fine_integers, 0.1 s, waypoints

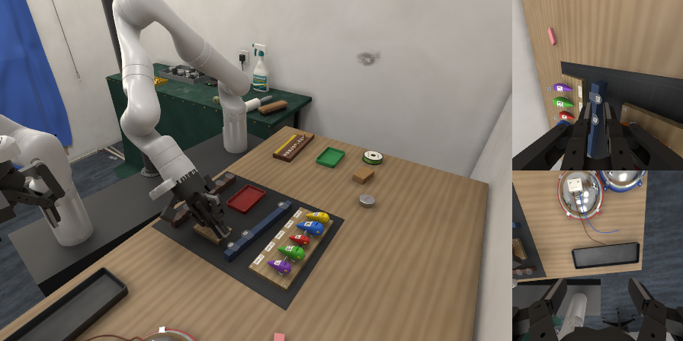R 419 -443 272, 0 0 -100, 0 -100 0, 85. L 453 -119 65, 66 9 -74, -74 -11 -67, 17. Camera 859 -437 576, -55 61 -56, 75 66 -1
41872,-44345,27220,-31412,1,14,8529,45319,-11917,6513,-19042,16477,-6373,1700

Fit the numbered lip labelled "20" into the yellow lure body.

41902,-44353,27210,-31415,-1,0,8533,45355,-11959,6258,-19022,16462,-6375,1700
